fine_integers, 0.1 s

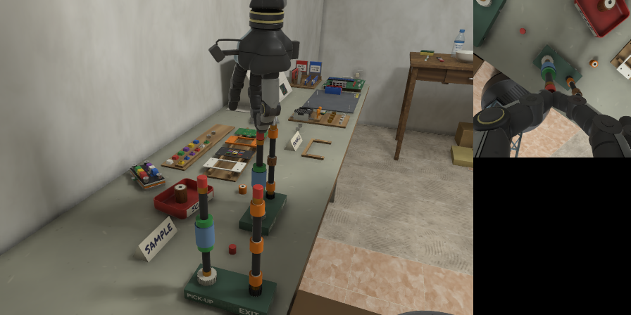R 523 254 258, 5 -3 -100, 76 -64 6, 0, tips 0 -10 175, 30 103 173, 0 6 176, -30 103 173. Camera 180 830 499, 51 -74 -43, -82 -57 0
52327,25359,25787,27995,13033,489,0,0,-974,17453,3034,10282,17260,0,642,17647,-3034,10279,17262

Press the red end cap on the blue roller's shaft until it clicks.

52321,25361,26024,28017,13025,496,0,0,1514,16097,3034,9796,17493,0,-3124,15294,-3034,9793,17495
